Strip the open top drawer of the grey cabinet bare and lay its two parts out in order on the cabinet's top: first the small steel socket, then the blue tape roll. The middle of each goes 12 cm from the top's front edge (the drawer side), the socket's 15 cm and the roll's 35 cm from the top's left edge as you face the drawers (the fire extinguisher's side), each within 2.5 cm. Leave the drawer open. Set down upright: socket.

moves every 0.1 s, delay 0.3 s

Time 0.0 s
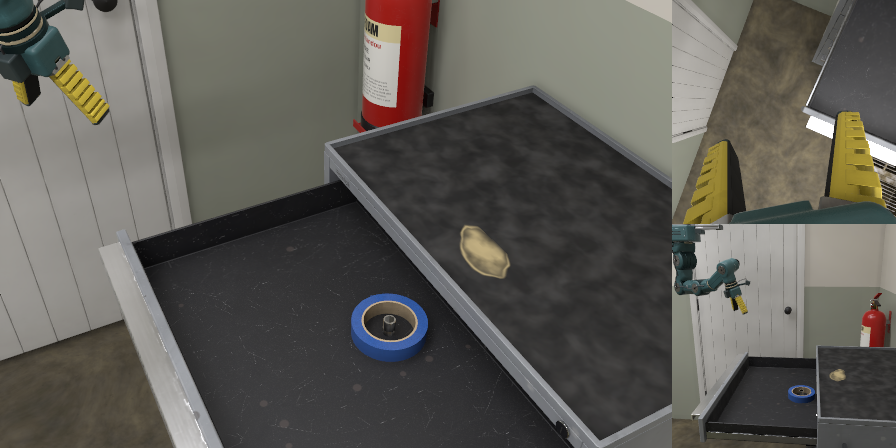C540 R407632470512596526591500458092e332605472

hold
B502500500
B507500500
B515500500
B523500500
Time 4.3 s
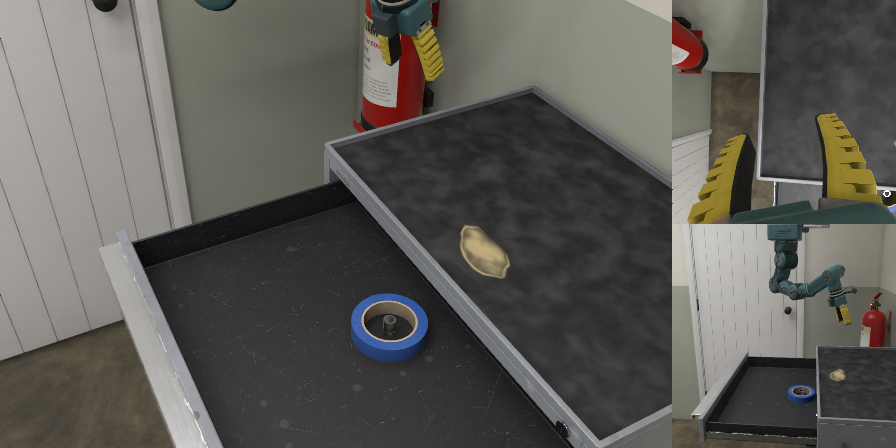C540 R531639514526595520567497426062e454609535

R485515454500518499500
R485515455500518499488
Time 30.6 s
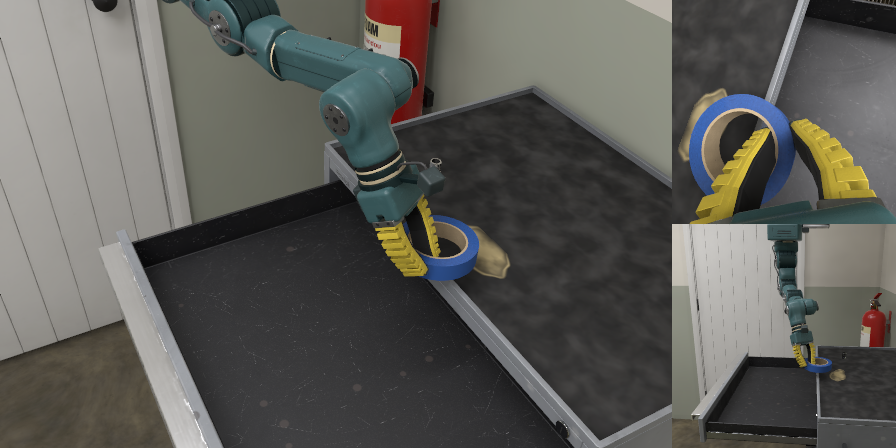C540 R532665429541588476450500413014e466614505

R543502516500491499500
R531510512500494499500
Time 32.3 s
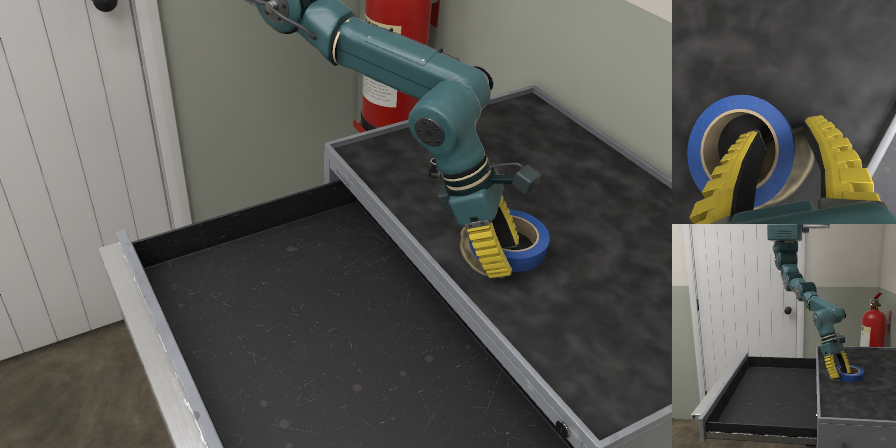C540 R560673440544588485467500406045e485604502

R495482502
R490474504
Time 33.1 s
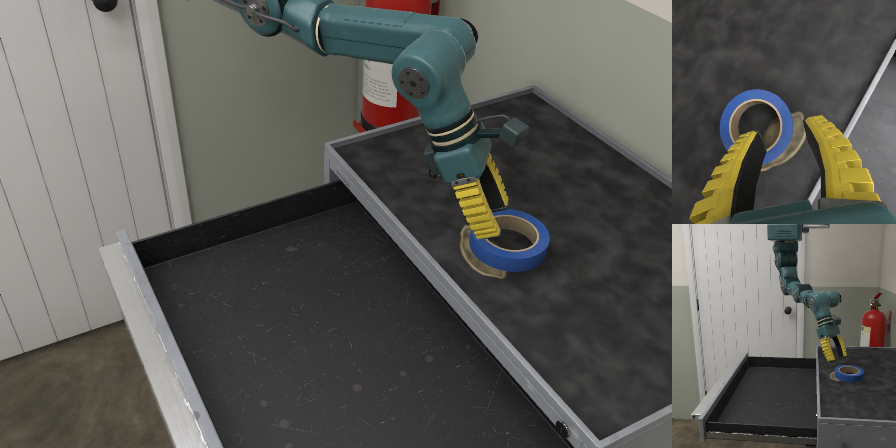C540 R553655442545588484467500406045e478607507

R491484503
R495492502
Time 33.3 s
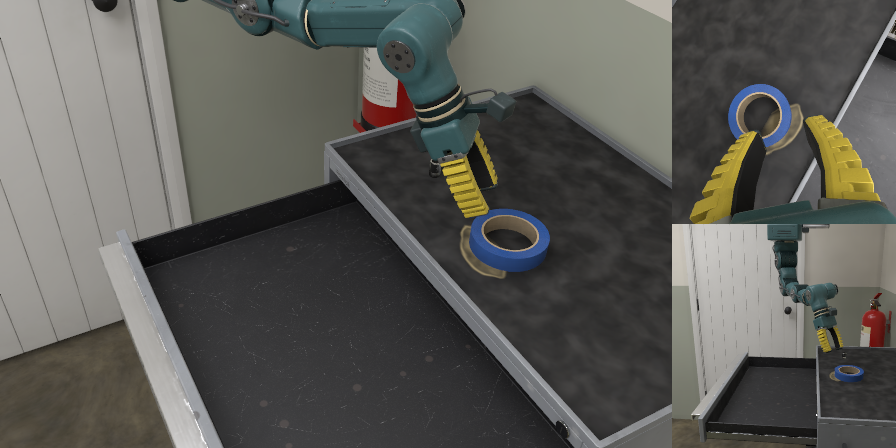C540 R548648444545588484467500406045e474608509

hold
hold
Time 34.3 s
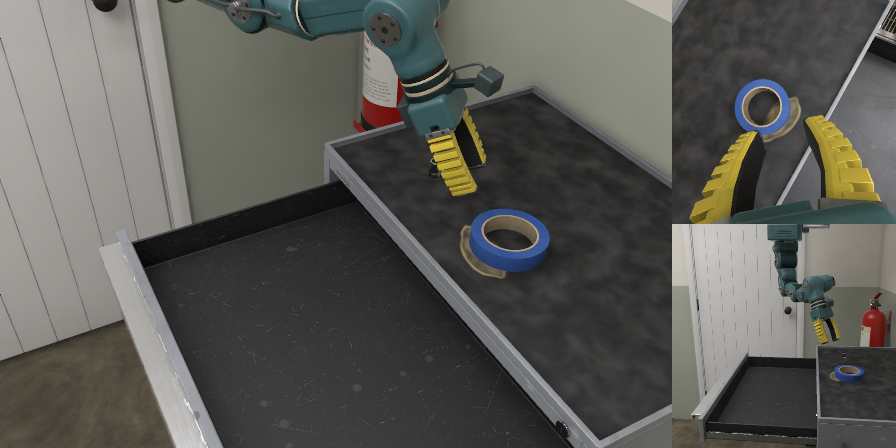C540 R545642445544588485467500406045e472607510

hold
hold
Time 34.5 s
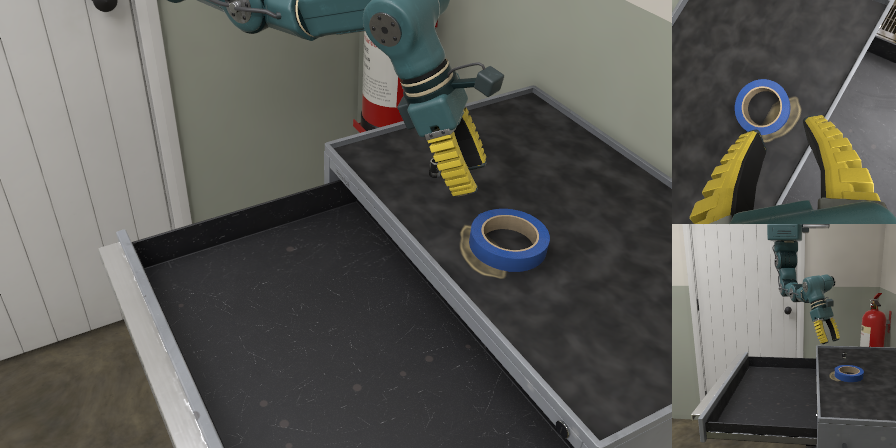C540 R545642445544588485467500406045e472607510

done
